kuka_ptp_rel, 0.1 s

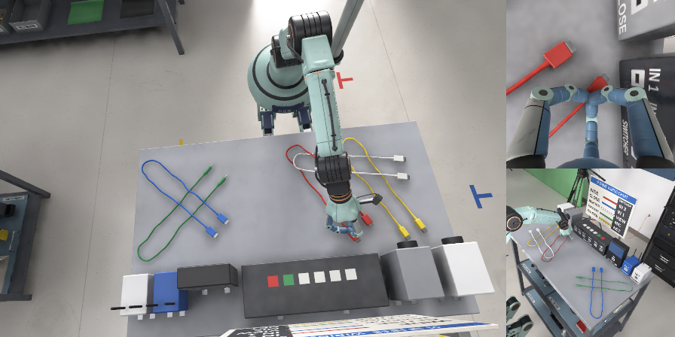R joints -2 19 82 19 36 25, 674 77 16, 49 22 -84, 74 -61 27, 2, tips 0 -11 131, 5 3 128, -8 7 131. Torso joints 20. Base. Camera 832 -162 948, -39 -2 -92, 10 99 -7

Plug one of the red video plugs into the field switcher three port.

PTP_REL {A1 0.22, A2 -1.39, A3 0.03, A4 -3.16, A5 -0.09, A6 5.91}
GRIP(0.0)
SET_thumb({thumb_x 0.0, thumb_y -1.0, thumb_z 1.0})
SET_index({index_x 2.0, index_y 1.0, index_z 1.0})
SET_middle({middle_x -2.0, middle_y 1.0, middle_z 1.0})
